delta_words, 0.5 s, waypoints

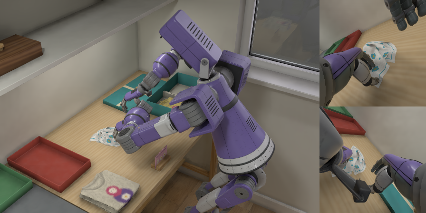R -155 1174 1721, -3 100 0, -99 -3 11, 48, tips 15 15 125, 21 78 125, 4 78 125, -12 79 122. L -193 1266 1605, -3 100 0, 100 3 5, 35, tips 15 -20 124, 21 -71 125, 4 -69 125, -13 -70 122. Base. Camera 1281, 0 55 83, 100 0 0

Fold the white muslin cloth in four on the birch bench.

R left 1 close 1t500500500i500500500m500500500r500500500 L down 2 near 1 tipaway 0 close 15t500493500i500509500m500510500r500510500
